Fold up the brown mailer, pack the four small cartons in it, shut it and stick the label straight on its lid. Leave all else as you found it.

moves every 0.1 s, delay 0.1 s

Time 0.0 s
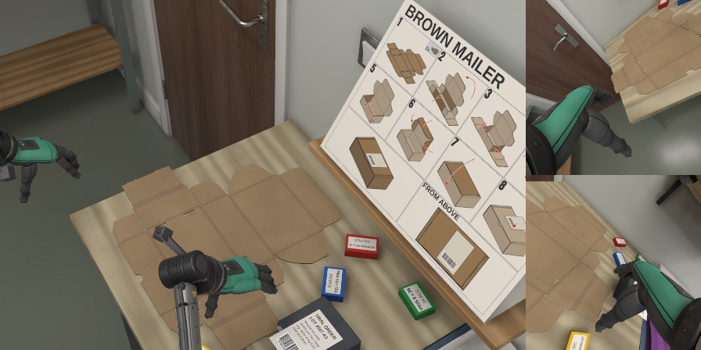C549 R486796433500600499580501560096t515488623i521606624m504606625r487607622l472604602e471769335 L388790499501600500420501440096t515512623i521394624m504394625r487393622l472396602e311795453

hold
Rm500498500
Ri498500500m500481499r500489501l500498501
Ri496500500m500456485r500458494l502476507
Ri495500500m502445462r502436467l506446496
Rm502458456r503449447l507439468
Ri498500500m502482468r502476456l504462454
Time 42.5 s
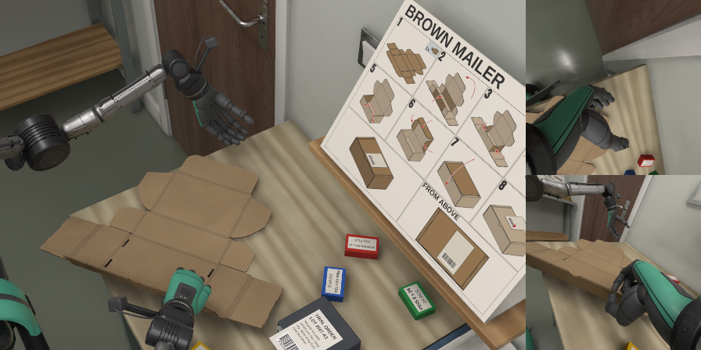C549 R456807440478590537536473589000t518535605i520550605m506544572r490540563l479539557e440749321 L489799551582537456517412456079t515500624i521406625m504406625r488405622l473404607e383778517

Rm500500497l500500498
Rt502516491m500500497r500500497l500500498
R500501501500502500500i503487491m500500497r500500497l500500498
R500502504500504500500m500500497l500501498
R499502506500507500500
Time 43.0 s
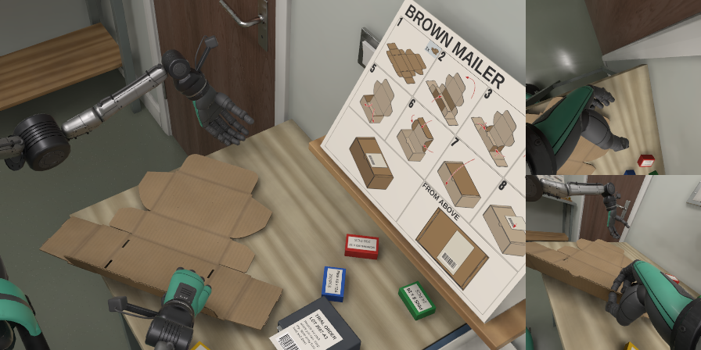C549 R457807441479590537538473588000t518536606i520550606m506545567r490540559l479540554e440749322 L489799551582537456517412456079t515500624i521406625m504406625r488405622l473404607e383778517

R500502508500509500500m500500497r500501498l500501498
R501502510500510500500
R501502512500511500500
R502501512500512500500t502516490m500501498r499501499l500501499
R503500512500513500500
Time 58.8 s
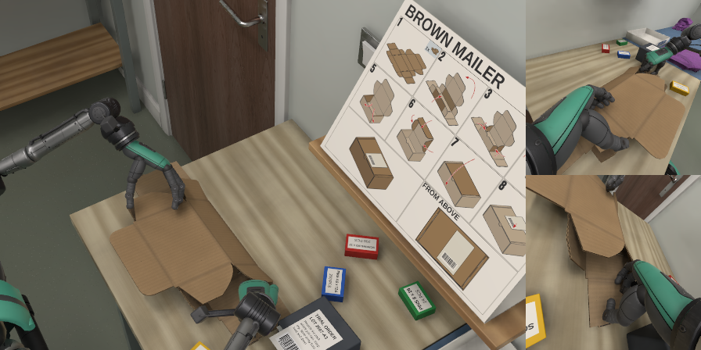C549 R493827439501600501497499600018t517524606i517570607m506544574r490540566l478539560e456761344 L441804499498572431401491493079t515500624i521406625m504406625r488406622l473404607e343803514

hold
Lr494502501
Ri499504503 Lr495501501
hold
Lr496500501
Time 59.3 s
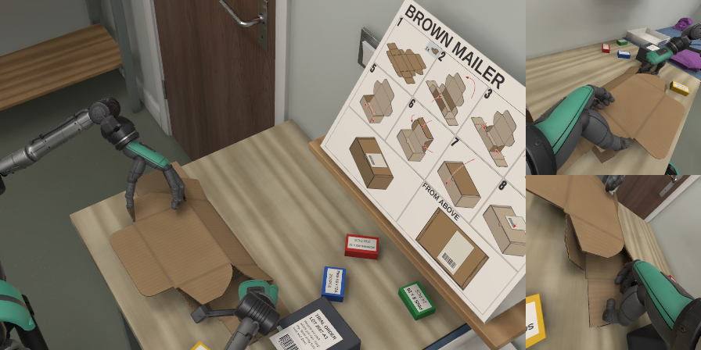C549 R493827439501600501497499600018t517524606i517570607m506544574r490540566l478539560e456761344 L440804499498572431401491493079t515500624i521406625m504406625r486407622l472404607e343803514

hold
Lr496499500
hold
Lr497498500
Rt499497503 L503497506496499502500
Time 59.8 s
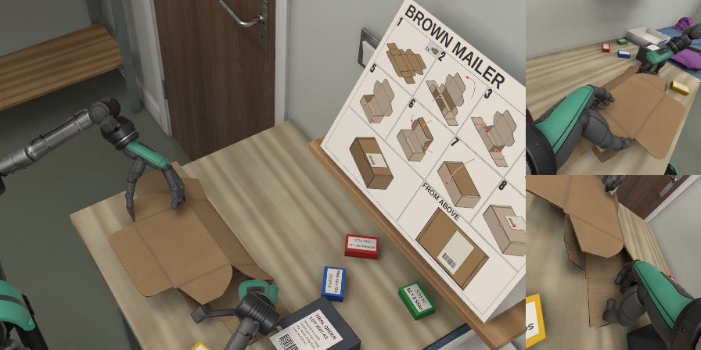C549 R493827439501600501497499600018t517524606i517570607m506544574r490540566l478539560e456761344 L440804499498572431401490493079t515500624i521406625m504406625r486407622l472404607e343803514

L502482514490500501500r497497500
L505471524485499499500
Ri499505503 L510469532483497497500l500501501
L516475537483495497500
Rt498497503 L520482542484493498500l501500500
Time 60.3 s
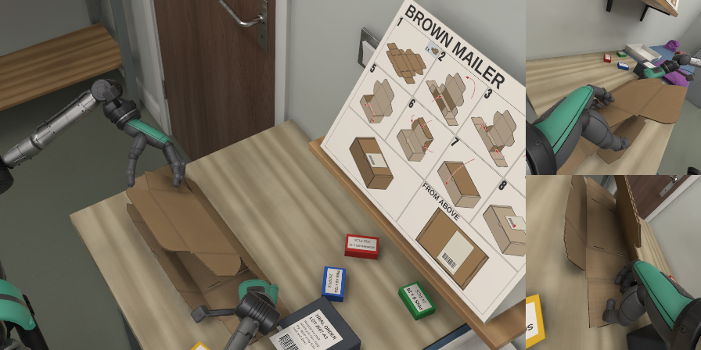C549 R493827439501600501497499600018t517523606i517570607m506544574r490540566l478539560e456761344 L442793508501557418401492493079t515500624i521406625m504406625r484404622l472405607e347801516

L517489543486492500500r500501500l500499499
L507495541489491501500r502501500
L495498538493492501500
L484500535497493500500r504501500
L484501525500495500500
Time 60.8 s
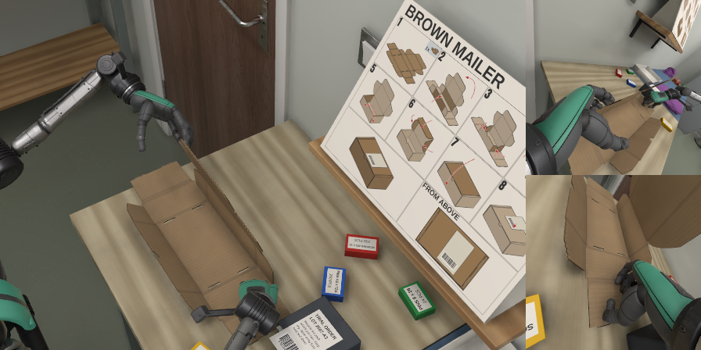C549 R493827439501600501497499600018t517523606i517570607m506544574r490540566l478539560e456761344 L444787530514540409402491481079t515500624i521406625m504406625r486405622l473408608e351797521

L492502512
Ri498506504 L500502503
hold
hold
R500493499 L483502497504499496500
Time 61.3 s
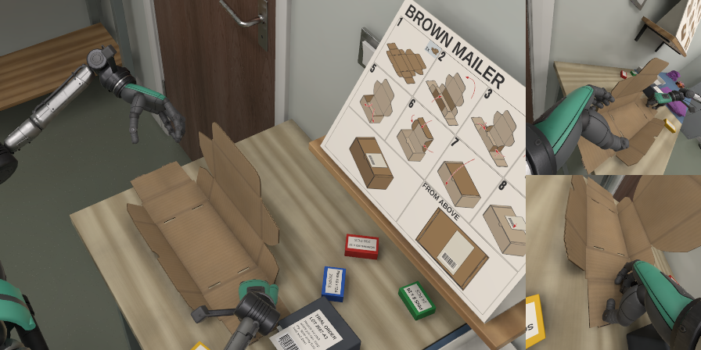C549 R493827439501600501497499600018t517523606i517570608m506544574r490540566l478539560e456761344 L441788533516541410403491478079t515500624i521406625m504406625r488405622l473408608e349797521

R498471501t498497502 L465502494508499492500
R492452512t500499500i499505501 L458503492511499490500
R483446522t501502498i501497497 L463502491511499489500
R476453533i501495497 L473505491511499490500
R473464540e513492524 L485507492510499490500
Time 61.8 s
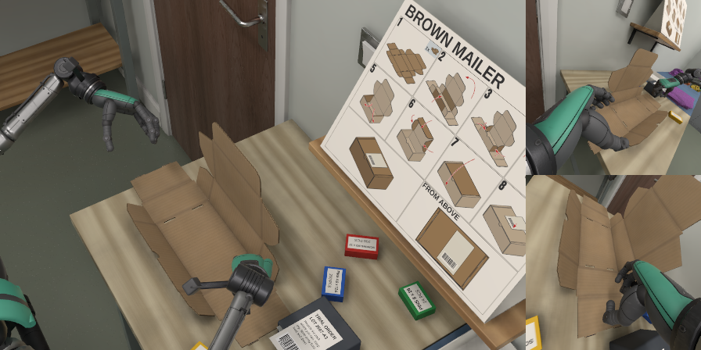C549 R489808445500600500497500600022t516522607i516574609m506544574r490540566l478539560e457758344 L425789530525551418403509476079t515500624i521406625m504406625r488405622l473408608e334803516

R472481546t501501499 L496512492510500490500
R472497548i500499499 L502517490510500490500
R474513546 L506523485511499490500
R478525540 L510528481511499490500
R487540525 L514533476511499490500
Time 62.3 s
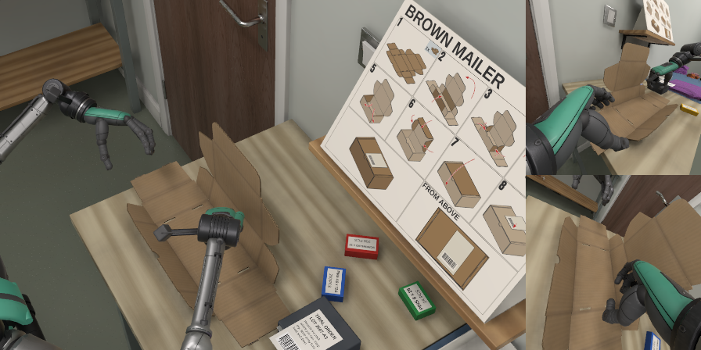C549 R474806470500600500497500600019t517523606i517571607m506544574r490540566l478539560e464759363 L426800524538562431408532478079t515500624i521406625m504406625r488405622l473408608e327810502

R495547510e498516510 L516533475510499490500
R500534500 L511522482506499493500
R501513498 L505508492
hold
hold
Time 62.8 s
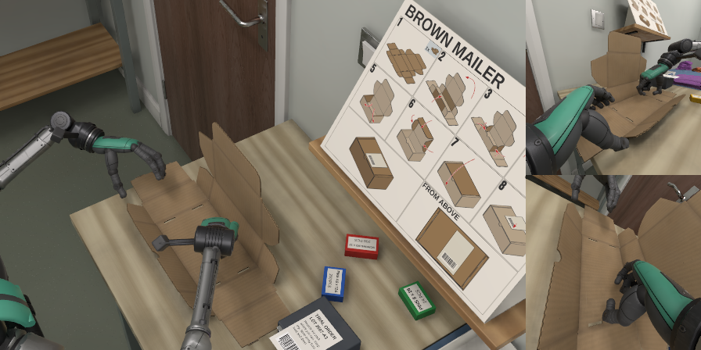C549 R473819472500600500497500600019t517523606i517571607m506544574r490540566l478539560e463764365 L431809517545564437412543481079t515500624i521406625m504406625r488405622l473408608e326813494

R500501500
hold
L499500500
L498499500
hold
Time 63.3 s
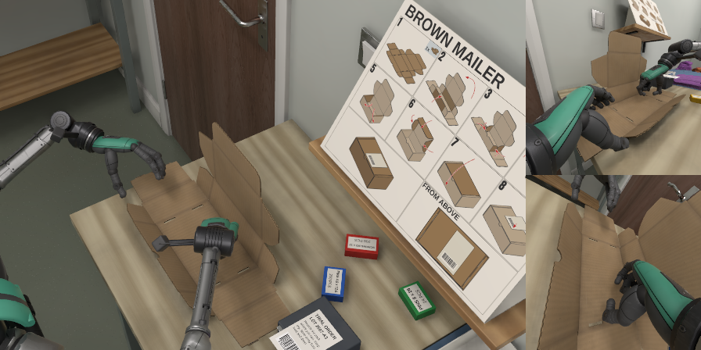C549 R473819472500600500497500600019t517523606i517571607m506544574r490540566l478539560e463764365 L431809517544564437412542481079t515500624i521406625m504406625r488405622l473408608e326813494

L499500499
R500501500
hold
Li500499500
Lt500503500i499497500m500511498r500504500
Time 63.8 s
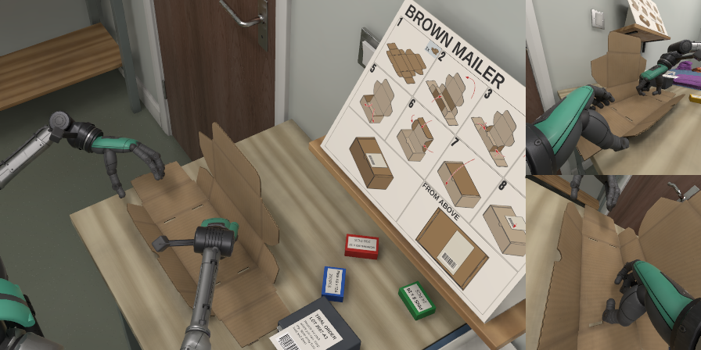C549 R473820472500600500497500600019t517523606i517571607m506544574r490540566l478539560e463764365 L430809517544564437412542481079t515500624i521406625m504406625r488405622l473408608e326813493

Lt500506500i497493500m500532487r500524495l501511502
Lt500510499i495491499m501547464r501547475l505540495
Lt500509498i496492498m502537458r502548452l506553470
Lt500506499m502518468r501529456l503537452
Ll500512458
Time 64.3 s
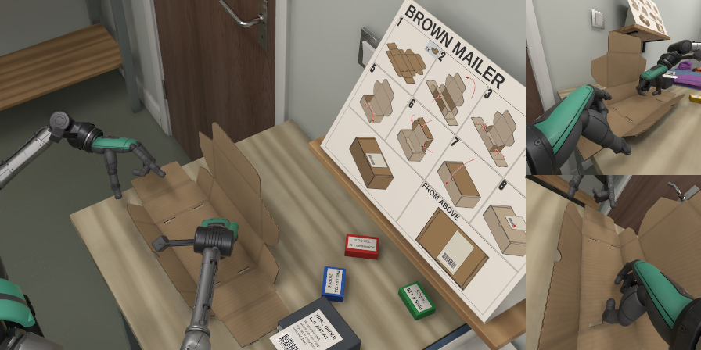C549 R473820472500600500497500600019t517523606i517571607m506544574r490540566l478539560e463764365 L430809517544564437412542481070t515511623i516396624m506455587r489458586l479459592e326813493

Lm500502493l500499481
Lm500500495r501500498l500499494
R500504500 L503503496r501500498l501500498
R500517501 L510510487r500499495l501499497
R500526501 L516515480m500500499
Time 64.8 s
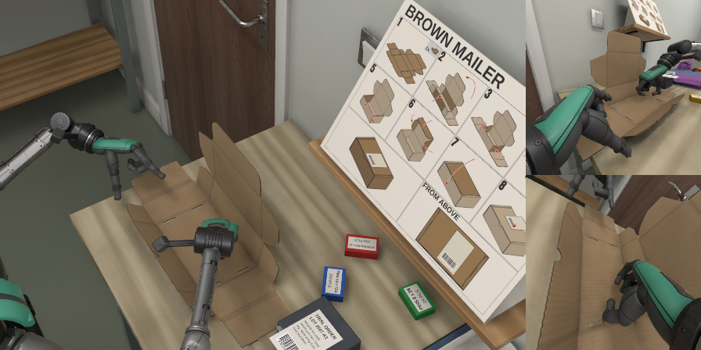C549 R473822472500600500497500600019t517523606i517571607m506544574r490540566l478539560e463765366 L432810515544564437412542481070t515512623i516398625m506456575r490460569l479461561e326813492

R500525501 L517513481r500500498l500500499
R501517500 L516506489r500500499
R500513499 L516498498
L520493507
Ri500500502 L526491513
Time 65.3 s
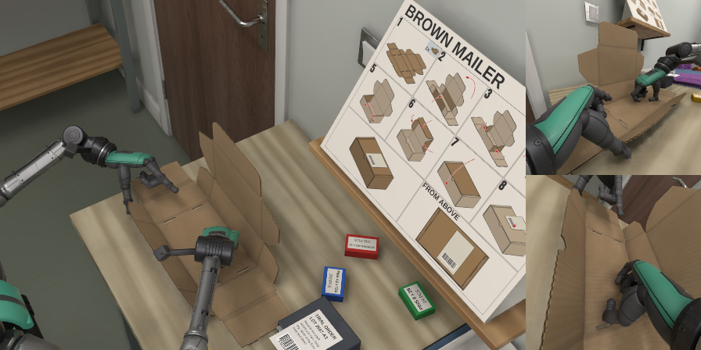C549 R473827473501600501497499600019t517523605i517570606m506544574r490540566l478539560e462767367 L439813510544564437412543481073t514515622i516398625m506457574r490460566l479461560e330814491

R500512499499499501500 L530489514t501497501
L531487509t501496502
Rt499500502i499501503 L531487501
Rt499500503 L529488492
Ri499502504 L526490484
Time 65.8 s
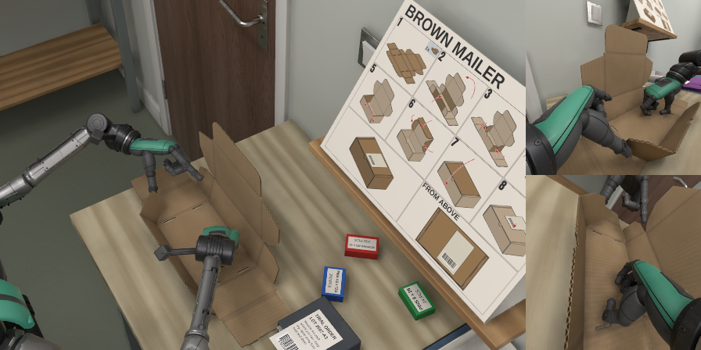C549 R473827473501600501496499600018t517523605i517570606m506544574r490540566l478539560e462767367 L454807513544564437411542481071t515513623i516398625m506457574r490460566l479461560e343812498

Rt499500504 L521494477t500497501e506499502
L515498472e499501500
Ri499503503 L507503469
L501507469
Ri499504503 L496513471
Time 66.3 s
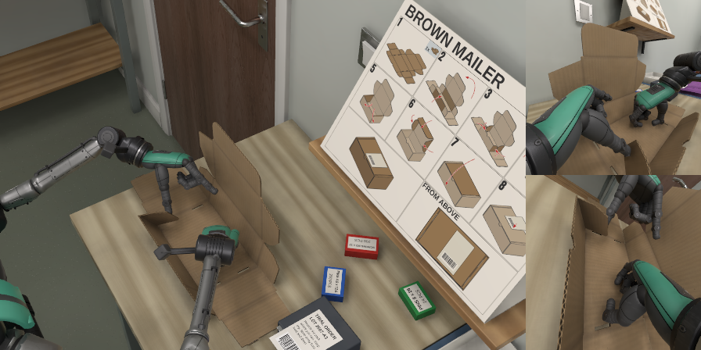C549 R473827473501600501496499600018t517523606i517569607m506544574r490540566l478539560e462767367 L461805500544564437412543481069t514511623i516398625m506457574r490460566l479461560e346812497

L494515477t502499500e484505491
Rt499499503i499504503 L496510487t502500500
Ri499505503 L500500502t502501500e496498508
L504488517t501502500e504493518
L504481530t500503499
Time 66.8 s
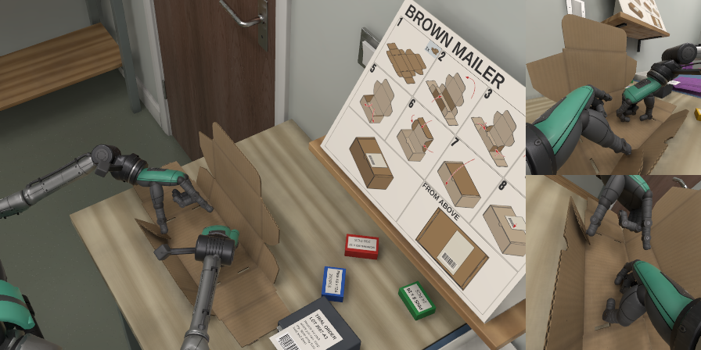C549 R473827473501600501496499600017t517524606i517570607m506544574r490540566l478539560e462767367 L459807494544564437412543481068t516510624i516398625m506457574r490460566l479461560e341813496

L498482537
L491489539500500501500
Ri499506504 L484495538t499501500
Rt499498503 L479498537500496505500
L475500536498489513500
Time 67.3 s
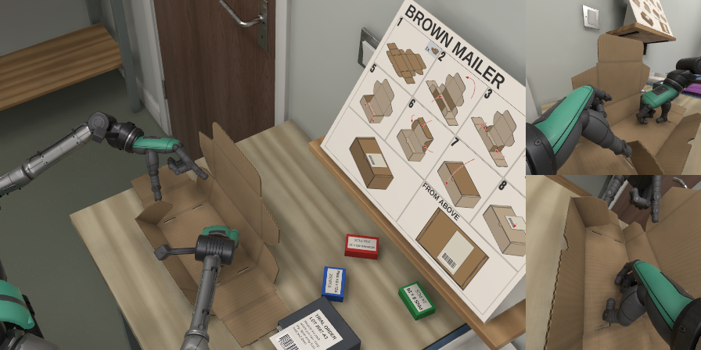C549 R473827473501600501496499600017t517524606i517570607m506544574r490540566l478539560e462767367 L453801513544565438411540479071t515513623i516398625m506457574r490460566l479461560e339809506

L477501531498483520500
L485500521498480523500
Ri499507504 L494502511498480525500e501492513
L501504504497479526500
Rt499497503 L505507503497477526500
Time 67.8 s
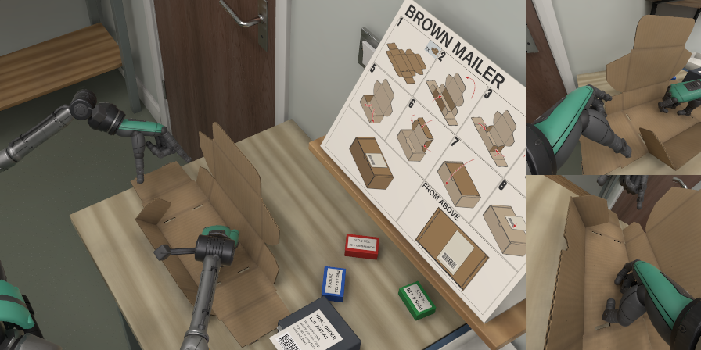C549 R473827473501600501496499600017t517524606i517570608m506544574r490540566l478539560e462767367 L445802522534578448414503449070t515513623i516398625m506457574r490460566l479461560e335805513

L508510504498478526500
Rt498497503i498508504 L509513506498480523500
L511516507498486517500
L516518507499492510500
Ri498508503 L527518507499498504500
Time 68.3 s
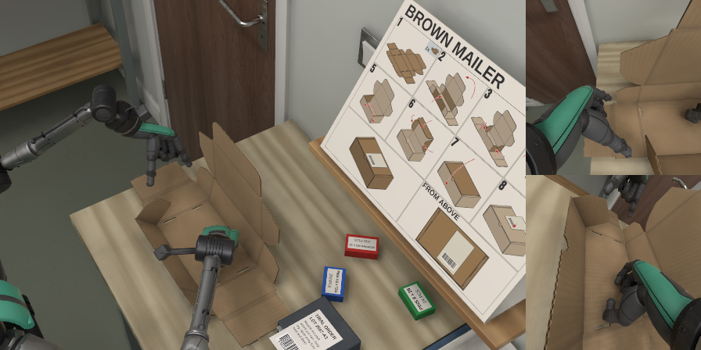C549 R473827473501600501496499600017t517524606i517570608m506544574r490540566l478539560e462767367 L448808525521586453436476427070t515513623i516398625m506457574r490460566l479461560e346801516

R500514499 L529515502498503500500
Rt498496502i498509503 L514507492495510495500
L494499483493514493500
L481494480493513494500
L480492478494510495500
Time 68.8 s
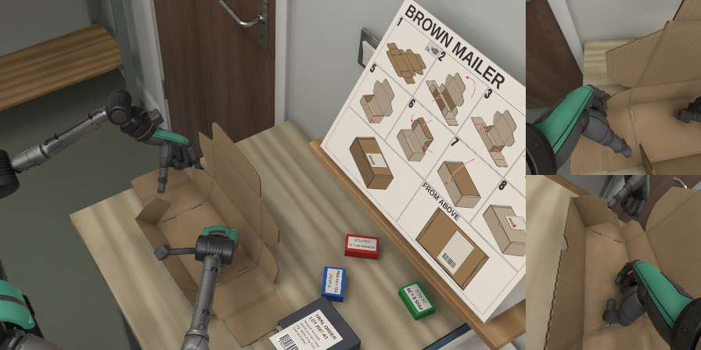C549 R473827473501600501496499600019t517523606i517571607m506544574r490540566l478539560e462767367 L452811520518580443425474439071t515513623i516397625m506457574r490460566l479461560e349802515

Rt499497503 L488493474495509496500i499496499
L499494472496507497500
Ri498508504 L512494472497504499500i500497499
L522496475
L529499481
